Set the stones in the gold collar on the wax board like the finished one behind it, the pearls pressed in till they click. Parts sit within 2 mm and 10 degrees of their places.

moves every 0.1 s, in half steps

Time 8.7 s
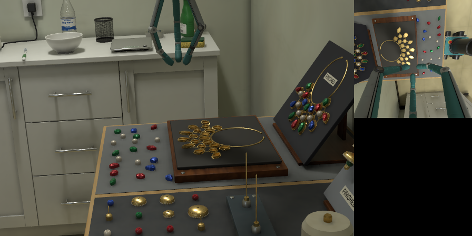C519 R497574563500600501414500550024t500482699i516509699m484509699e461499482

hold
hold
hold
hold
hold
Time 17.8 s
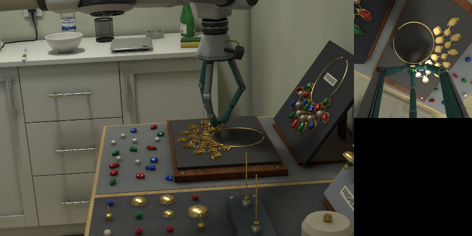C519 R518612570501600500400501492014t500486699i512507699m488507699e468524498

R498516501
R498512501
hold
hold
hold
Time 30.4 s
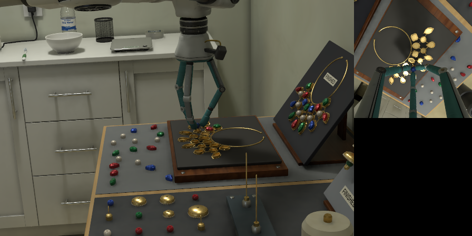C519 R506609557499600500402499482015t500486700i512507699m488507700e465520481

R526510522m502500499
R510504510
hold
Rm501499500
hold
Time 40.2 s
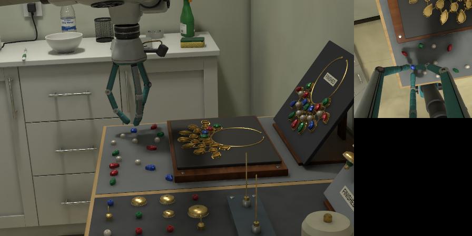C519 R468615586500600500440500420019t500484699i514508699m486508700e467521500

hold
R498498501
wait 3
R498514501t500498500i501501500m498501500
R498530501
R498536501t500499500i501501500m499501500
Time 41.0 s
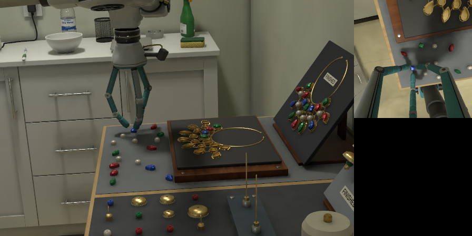C519 R468619586500600500440500420022t500482700i515509699m485509700e467522500

R499528503
hold
R497506502
hold
hold
Rt500505500i496498500m503497500
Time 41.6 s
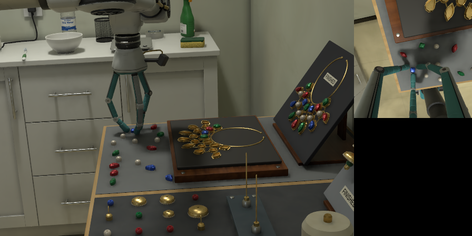C519 R468621586500600500440500420022t500483699i515509699m485509699e468524501

hold
Rt500505500m504497500
Rt500505500i497498500m504498500
Rt500501500i500499500m500500501
Ri499499499m501499499
R498502501
R498498501
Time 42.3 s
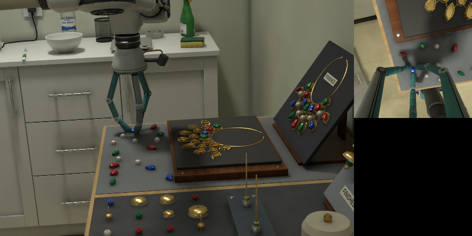C519 R468621586500600500440500420014t500487699i512507699m488507699e468524501

R500492500
R501484497
R512470489500496500500i499500500m501500500
R529458474500490500500
R552446454500482500500
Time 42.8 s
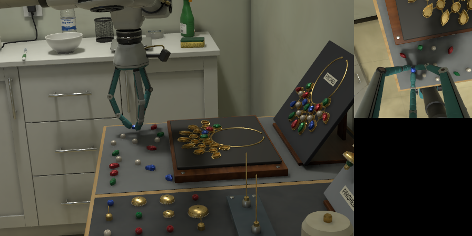C519 R470617584500600500441500419015t500487700i512507699m488507699e467522498

R573438435500474500500t500501499m501499500
R585444423500470500500
R591460418498470501500e488486431
R593480417498470501500e488496440
R595492417497470499500t500501500
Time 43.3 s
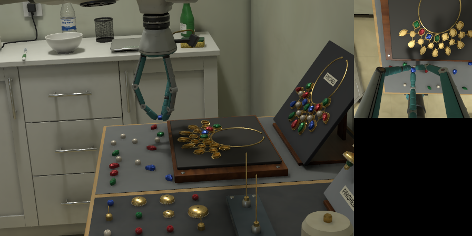C519 R488607568499600500459500409015t500487699i512507699m488507699e465518484

R595498417499468498500
R594504418499468498500
R585508423499468498500
R573514435499472498500m502499499
R552514454499476498500
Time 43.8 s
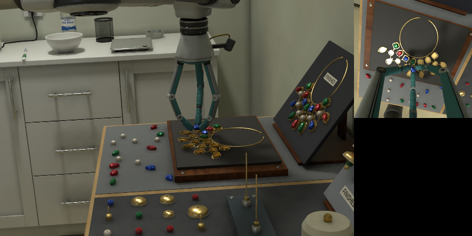C519 R508609551500600500481500402015t500487699i512508699m488507699e463521475

R529512474
R511506491500492500500
hold
hold
R499498503499500498500
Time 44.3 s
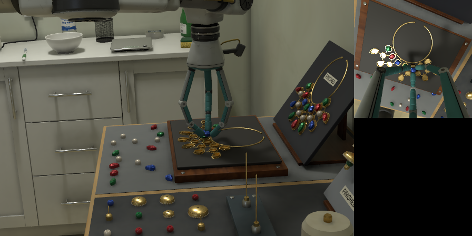C519 R512611548499600500488500401015t500487699i512508699m488507699e463523474

hold
hold
R498506504500498500500
R499516503
R499522503
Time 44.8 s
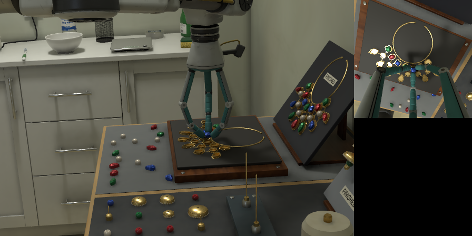C519 R512612548500600500489500401015t500487699i512508699m488507699e463523475

R499518503
R497510502
hold
Ri499499500
R498500501
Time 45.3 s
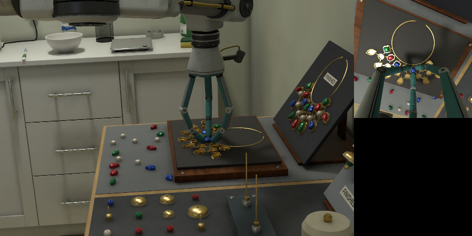C519 R512614548500600500489500401014t500487699i512507699m488507699e464525475

hold
Rm501500500
hold
R498496501t500499500i501500500m499500500
R498490501i501501500m499500500
R497482502
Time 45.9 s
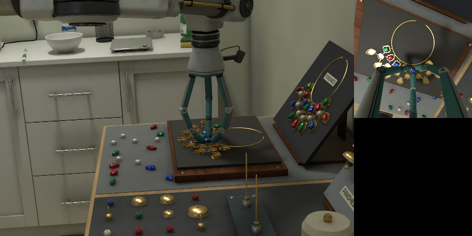C519 R512614548500600500489500401016t500486699i512507699m487508699e463524475

R489470497
R474464492t500499500
R448466477t500498500i501500500
R420472465
R396482452e463478415
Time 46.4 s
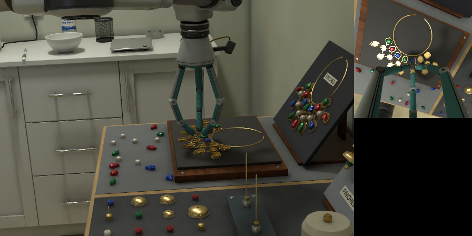C519 R507609545500600500489500401017t500485699i513508699m487508699e461521468

R382492443e456484408
R375500440e452490408
R374508441e448498410
R376520442e448504417
R378532445
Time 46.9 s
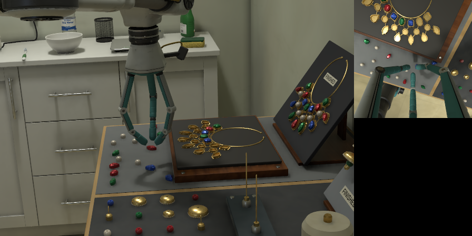C519 R482608533501600500489500401018t500484699i513508699m487508699e451518449

R393538451
R413534460
R444522475
R468512488
hold
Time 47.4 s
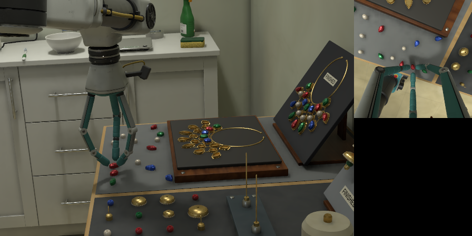C519 R463615523500600500489500401018t500484699i513508699m487508699e444521439

hold
hold
hold
R499516503t500498500i502501500m498501500
R499530503
R498536501
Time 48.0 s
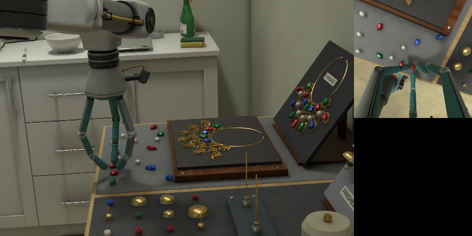C519 R462618523500600500489500401021t500483699i515509699m485508699e444523440

R499526503
R498514501
hold
Ri499499500m501500500
Rm501499500
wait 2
R499500503
R499496503
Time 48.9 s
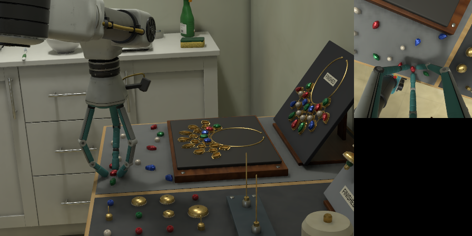C519 R462621523500600500489500401021t500483699i515509699m486508699e444524440

hold
hold
R497496502t500501500
hold
Rt500504501i497498501m503498501
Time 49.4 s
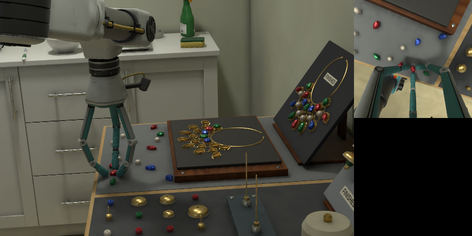C519 R462621523500600500489500401020t500483699i514508699m486508699e444524440

hold
Rt500505500i496498500m504498500
Rt500506500i495497500m505497500
Rt500503499i497499499m503499499
hold
hold
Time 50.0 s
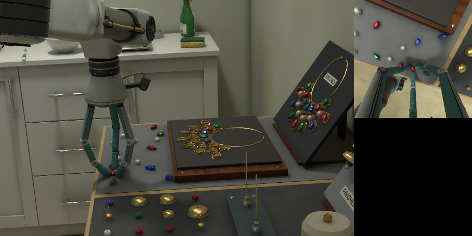C519 R462621523500600500489500401013t500488700i511507700m489507700e444524440

Rt500501499i498498499
hold
R498494501
R499490503
R502482503
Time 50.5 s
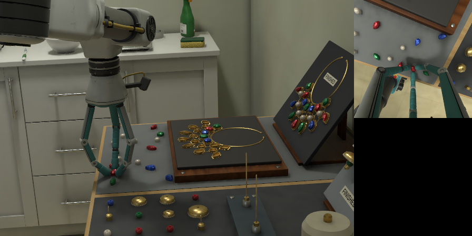C519 R462620523500600500489500401013t500487699i512506700m489507700e444524440

R508472507
R530460513
R554450522
R583444533
R601446539
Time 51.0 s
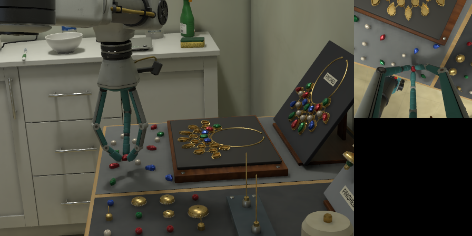C519 R470612526500600500489500401013t500487699i512506700m489507700e447521443

R610460543500498500500e537486552
R613476543e539492560
R613490543
R615498542501498497500
R612504542
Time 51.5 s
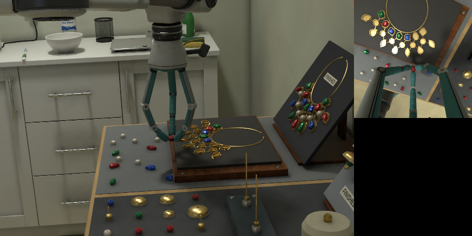C519 R495607535499600500490500400013t500487699i512506700m489507700e456519457

R608508539
R593510537
R572514528
R543512519
R521508509
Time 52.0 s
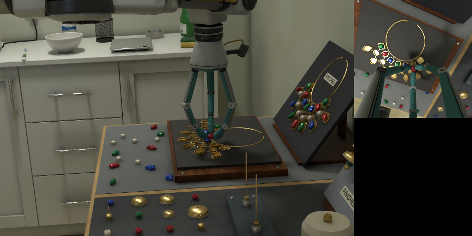C519 R514610542499600500491500400013t500487699i512506700m489507700e462523471

Ri497499499m502498499
hold
hold
R497506502
R497516502500498500500
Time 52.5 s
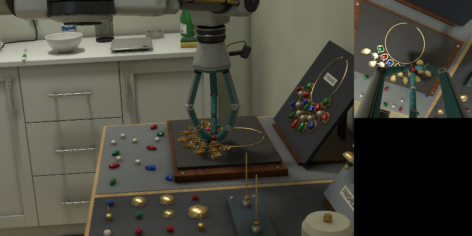C519 R515611542500600500491500400013t500487699i511507700m489506700e462524471

R497522502
R498518501
R499510503
hold
hold
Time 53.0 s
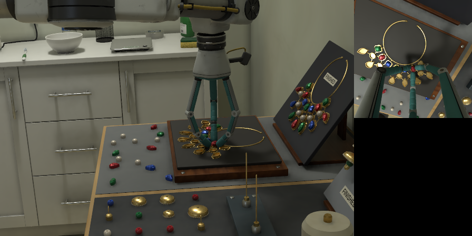C519 R515614542500600500492500400013t500487699i511507700m489506700e462526471

hold
R497498502t500501500i499499500m501499500
R497496502t500499500i501500500m501500500
R498490501m499501500
R497482502t500498500i501501500m498501500
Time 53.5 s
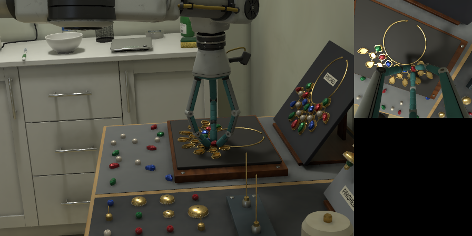C519 R514614542500600500491500400015t500486699i512507700m488507700e462525471

R492470509500502500500t500498500i501501500
R483464519500504500500t500499500i502501500m498501500
R466466541500510500500
R448476562500516500500
R431486581500520500500e511484535
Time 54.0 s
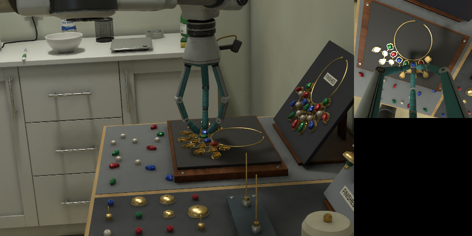C519 R508608549500600500485500401019t500485699i514508700m486508700e463522473

R423492591500522500500
R419498595500522500500t500499500
R417506596500522500500
R420518594500522500500
R424530588500524500500
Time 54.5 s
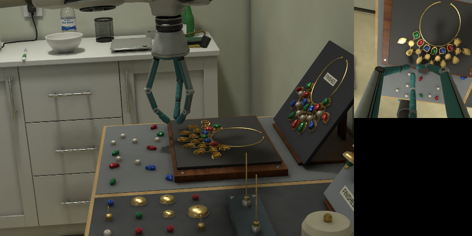C519 R493609567500600500471500404020t500484699i514508700m486508700e466520484

R438536573500522500500
R452532553500520500500
R472522532500514500500
R487512514
R496504505501504502500
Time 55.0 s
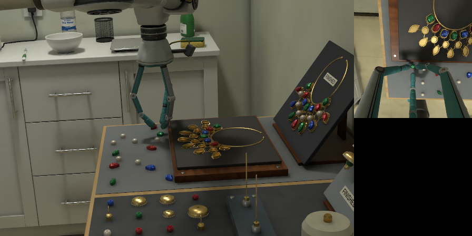C519 R484615578500600500458500409020t500484699i514508700m486508700e467523493

hold
hold
R498516501t500499500i501501500m499501500
R498530501
R498536501499502498500
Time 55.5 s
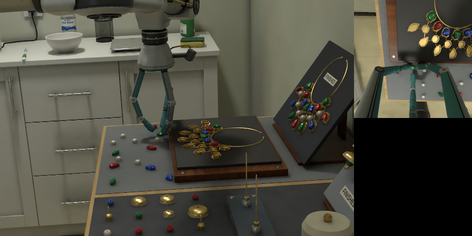C519 R484619578500600500457500410022t500483699i515509700m485509700e467525493

R498528501
hold
R497506502500500500500
hold
hold
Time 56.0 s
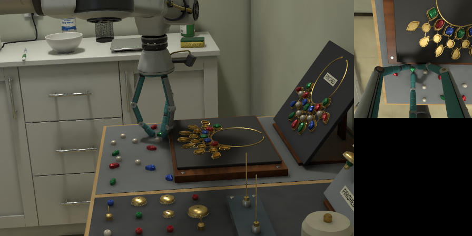C519 R484621578500600500457500410022t500483699i515509699m485509699e467526493

Rt500503500i498498500m502499500
Rt500505500i496497500m504497500
Rt500505500
Rt500505500i496498500m504498500
Rt500501500i499499500m501500500
Ri498499499m501499499
hold
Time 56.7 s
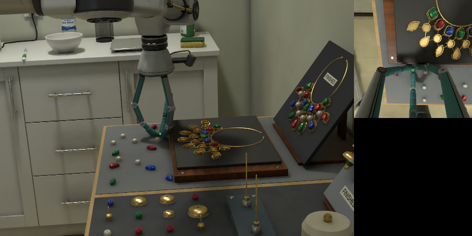C519 R484621578500600500457500410014t500488699i512507699m488507699e467526493

R498500501
R498496501m501499500
R496488500
R495476499
R500462493i499499500m502499500
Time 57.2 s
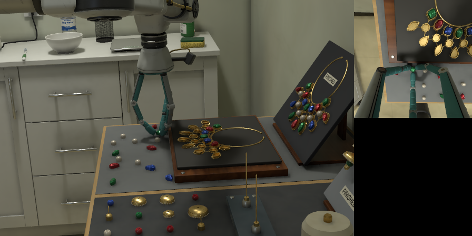C519 R484620578500600500457500410015t500487700i512507699m488507699e467526493

R513452483t500501499
R535442461
R554440441
R572452421e488476442
R582472409
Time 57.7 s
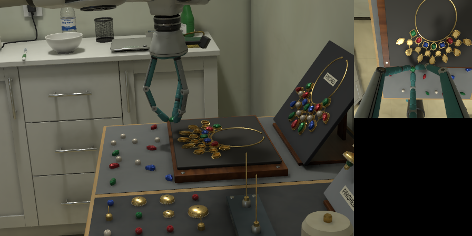C519 R494608567500600500457500410015t500487699i513507699m488507700e466520485

R586488404t500501500
R589496402
R587500403
R585504407499498498500
R573510419
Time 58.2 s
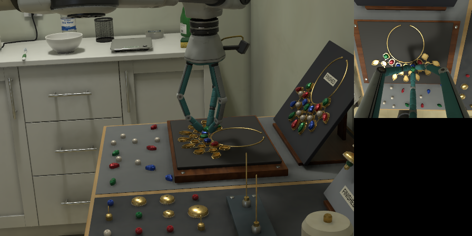C519 R513608546500600500457500410015t500487699i513507699m488507700e463521474

R559516434
R538514457
R520508479
hold
hold
hold
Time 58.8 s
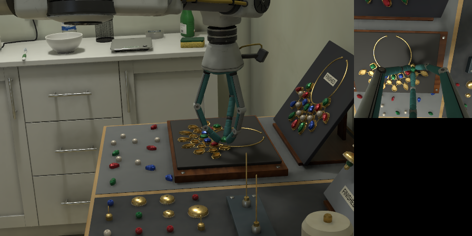C519 R520611538500600500458500409015t500487699i513507699m488507700e462523471

R498508504500502500500
R498516504500504500500
R498522504
R499518503
R498510501
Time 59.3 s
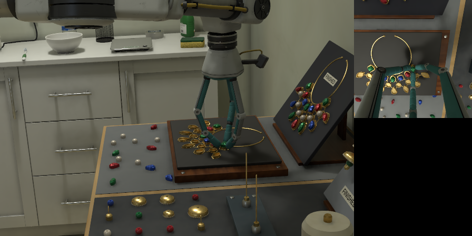C519 R520614538500600500456500410015t500487699i513507699m488507700e463525472

hold
hold
hold
Ri499500500m501500500
R498496501t500501500i500500501m500500501
R498490501t500499500i501501500m499501500
